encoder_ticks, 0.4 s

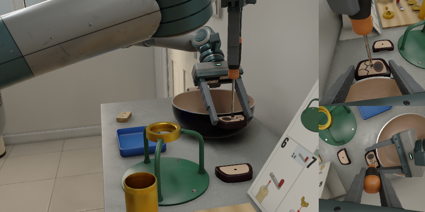R joints 104 10 -78 64 97 -109 -94, 692 -40 236, 0 -1 -100, 49 87 0, 29. L joints 90 29 -93 82 -54 49 -51, 693 -34 85, 0 -77 -64, -100 0 0, 81. Torso joints 619. Base. Camera 378 -755 383, 17 93 -32, 98 -19 -4
3236,2167,1156,2781,3147,811,977,29,3069,2373,995,2986,1439,2609,1472,81,619,0,0,2048

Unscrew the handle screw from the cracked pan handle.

3243,2167,1150,2777,3154,813,510,0,3069,2374,996,2986,1440,2610,1472,75,618,0,0,2048
